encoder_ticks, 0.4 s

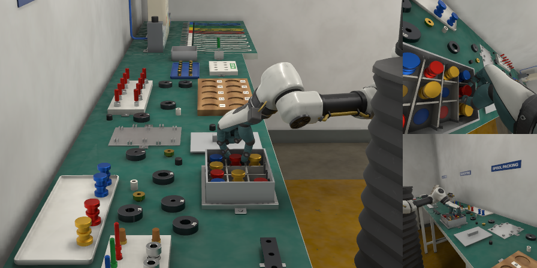R joints -18 10 113 -29 -80 53, 294 -375 52, -13 -16 -98, 63 -77 4, 14, tips 14 26 124, 15 66 126, 7 45 63, -10 42 56, -22 42 51. Torso joints 434. Base. Camera 828 706 551, -36 -87 -35, -92 39 0
1842,2160,3339,1719,1138,2648,14,14,26,124,15,66,126,7,45,63,-10,42,56,-22,42,51,434,0,0,2048

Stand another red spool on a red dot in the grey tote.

1841,2164,3339,1722,1138,2650,13,14,25,124,15,67,126,7,45,63,-11,42,56,-21,41,52,434,0,0,2048
